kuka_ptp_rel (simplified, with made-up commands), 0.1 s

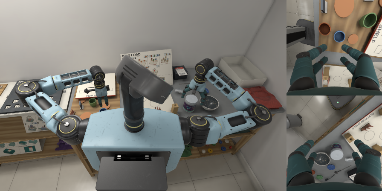R joints 73 80 -57 121 96 -105 -19, 382 -329 251, 0 0 -100, 50 87 0, 98, tips 19 -57 131, 19 57 131, -19 57 131, -19 -57 131. L joints 103 59 -103 120 -85 86 76, 409 212 179, 0 1 -100, 96 27 0, 34, tips 18 25 131, 19 -25 131, -19 -25 131, -19 25 131. Torso joints 754. Base. Camera -254 -18 918, 70 -2 -72, -1 -100 2

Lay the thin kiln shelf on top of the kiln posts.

R: PTP_REL {A1 0.12, A2 -0.28, A3 0.03, A4 0.18, A5 0.01, A6 -0.21, A7 0.45}
R: GRIP(98.4)
L: PTP_REL {A1 -0.01, A2 0.40, A3 -0.03, A4 0.11, A5 -0.04, A6 -0.06, A7 -0.28}
L: GRIP(34.1)
SET_base({forward 0.7, left 11.9, turn_left 0.35})
